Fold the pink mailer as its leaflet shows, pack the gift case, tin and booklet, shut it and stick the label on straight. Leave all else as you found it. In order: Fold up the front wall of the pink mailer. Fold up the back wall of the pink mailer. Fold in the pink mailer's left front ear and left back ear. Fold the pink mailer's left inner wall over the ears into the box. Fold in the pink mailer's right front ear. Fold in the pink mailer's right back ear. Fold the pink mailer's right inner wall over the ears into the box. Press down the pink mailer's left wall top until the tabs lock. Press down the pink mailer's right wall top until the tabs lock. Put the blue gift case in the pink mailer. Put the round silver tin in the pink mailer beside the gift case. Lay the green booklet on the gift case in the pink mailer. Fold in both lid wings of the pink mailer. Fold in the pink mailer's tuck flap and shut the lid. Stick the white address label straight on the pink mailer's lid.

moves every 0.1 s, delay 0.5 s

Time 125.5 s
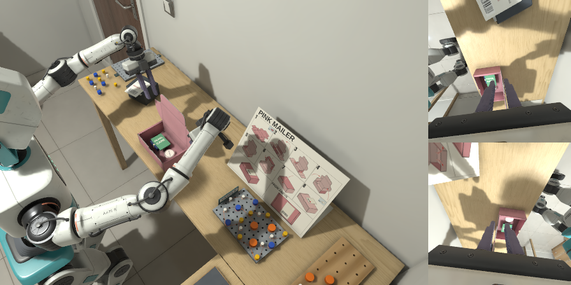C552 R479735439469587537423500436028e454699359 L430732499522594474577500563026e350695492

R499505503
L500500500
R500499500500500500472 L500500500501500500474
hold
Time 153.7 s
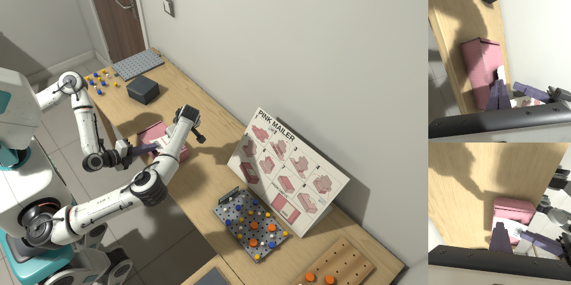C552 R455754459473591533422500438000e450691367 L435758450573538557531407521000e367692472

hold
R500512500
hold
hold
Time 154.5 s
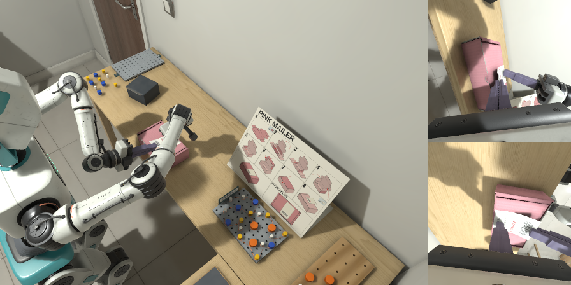C552 R450761466474590534422501438000e449694371 L435758451573537557530407522000e367692472

hold
hold
hold
hold
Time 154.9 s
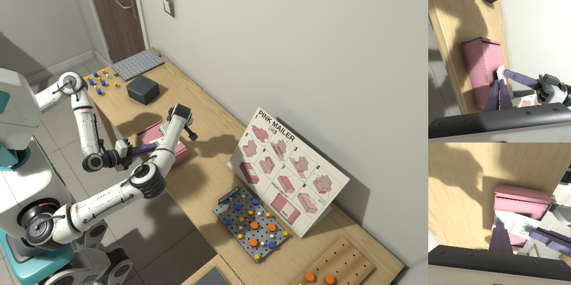C552 R450761466474590534422501438000e449694371 L435758450573538557531407522013e367692472

L502502502
hold
L501502501500500500500
L501501501
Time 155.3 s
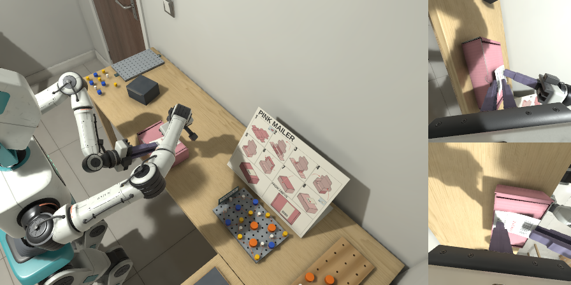C552 R450761466474590534422501438000e449694371 L435758450573538557531407522013e367692472

hold
L499500500
L490497492e503488490
R499511500 L481493484e505482483
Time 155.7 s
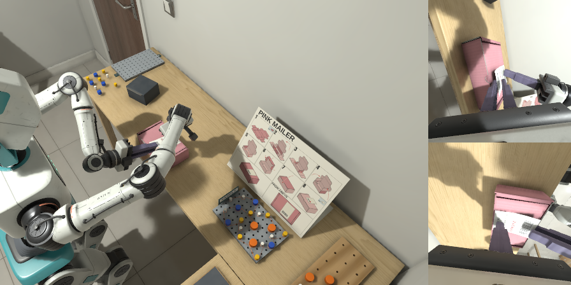C552 R450761466474590534422501438000e449694371 L435758450573538557531407522013e367692472

R499504500 L477489482e504478479
R498497499 L478487484e502480481
R488495492 L487491490
R480495484e505486480
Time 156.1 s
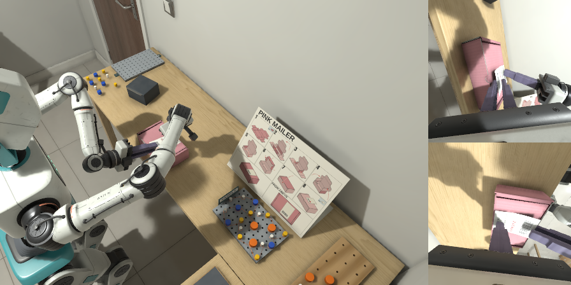C552 R450761466474590534422501438000e449694371 L435758450573537557531407521013e367692472

R483503485
R490510491
R496511496
R499510498 L500500500
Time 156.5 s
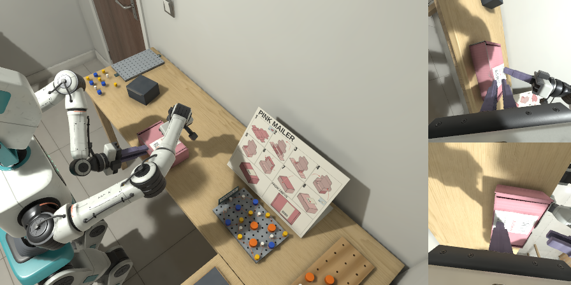C552 R450760465474591533422500438000e449693371 L426753443573537557531407521013e368683464

R499511498
R499510498
R499503498
R497496496
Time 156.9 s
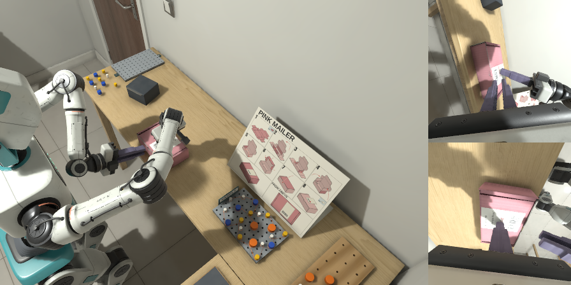C552 R443761460474590534421500438000e450690364 L425753442573538557531407522013e368683464

R488494490
R481494484
R483503486
R490510492
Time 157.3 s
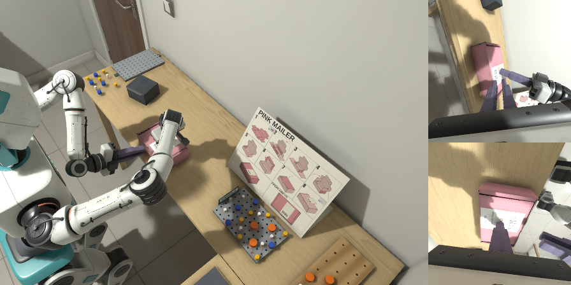C552 R443761460474590535421501438000e451690363 L425752442573537557531407521013e368683463

R496512497
R498509499
hold
hold
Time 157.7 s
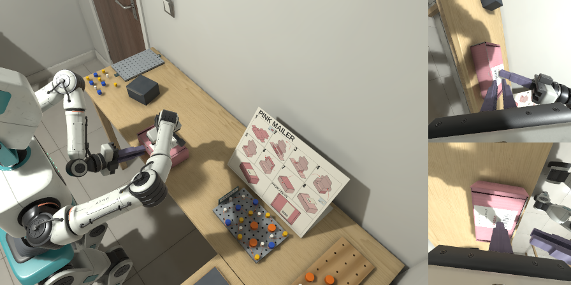C552 R438759456474591533422500438000e451687359 L425753442573538557531407522013e368683463

hold
hold
hold
R498510499 L500500500
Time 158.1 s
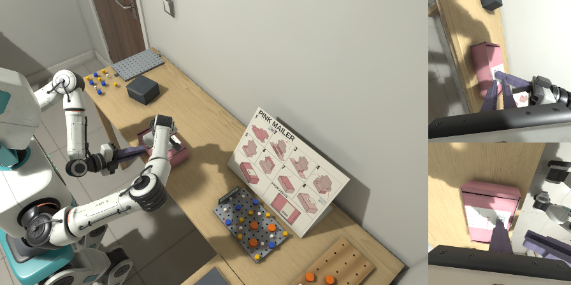C552 R435761454474590535421501438000e452687357 L425752442573537557531407521013e368683463

hold
L500500500
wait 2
R498499499 L495498510498500502507
R500488496498499500519e497491499 L489494520496500505521
R509477487e499488486 L482490531494499507500
R519473474500500500540e503491473 L476488538492499509536
R524475467e504494467 L475488540491500510500
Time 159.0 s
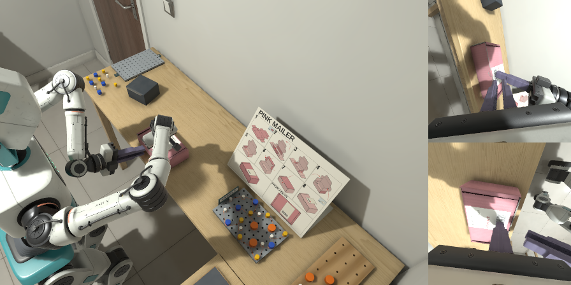C552 R435761454474590535421501438000e452687357 L425752442573537557531407521013e368683463

R525477466500500501540e502495467 L474488541491499510518
R525477465500500500527 L474487542492499510500
R524477466499500500518 L475488540492499509507
R520482473 L480491531493499507500e446501518
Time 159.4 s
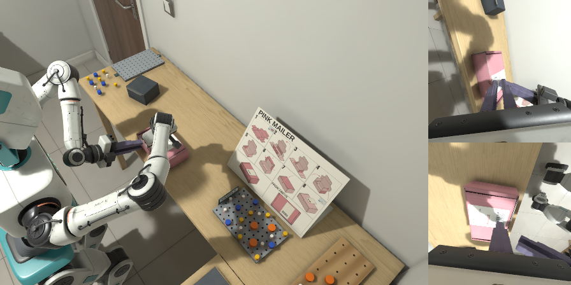C552 R438755450474591533422501438001e452684351 L418749452569547555538412528034e353676480

R514489482 L487494522495499505500
R507495491 L494497512
L498499504500500501500
hold
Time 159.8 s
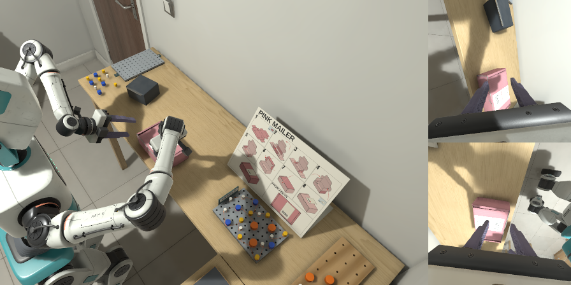C552 R449744434474590534422501438069e452682336 L407743471560564548551423539070e322673497

hold
hold
hold
hold
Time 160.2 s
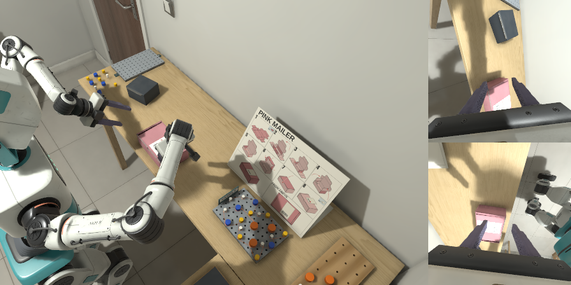C552 R454740427474591533422500438070e452682332 L402741478556571544555429544070e313673499

hold
hold
hold
hold
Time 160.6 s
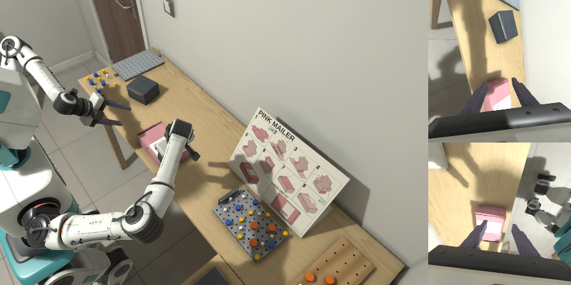C552 R454740427474591533422500438070e452682333 L402741478556571544555429544070e313673499

hold
hold
hold
hold
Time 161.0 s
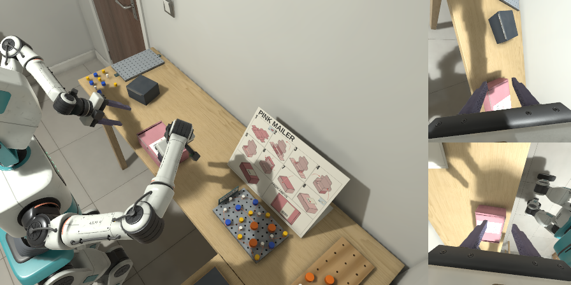C552 R454740427474591533422500438070e452682333 L402741478556571544555429544070e313673499

done
